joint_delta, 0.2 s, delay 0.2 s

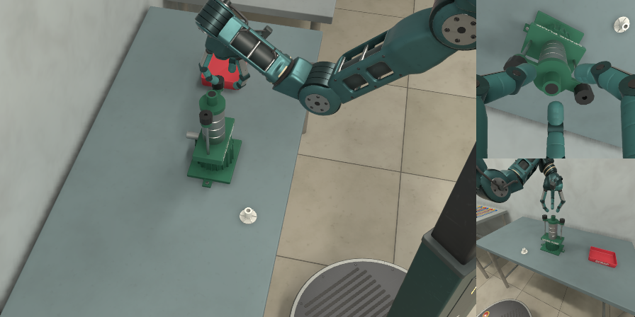R joints -32 33 90 -44 -112 -115, 505 186 320, 0 0 -100, -59 80 0, 44, tips 0 -31 153, 26 15 152, -26 15 152. Torso joints 834. Base. Camera -356 781 1363, 49 -36 -79, -59 -81 0

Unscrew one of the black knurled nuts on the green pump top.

R456529435494488568482t500510497i488493496m512493496 B500500500
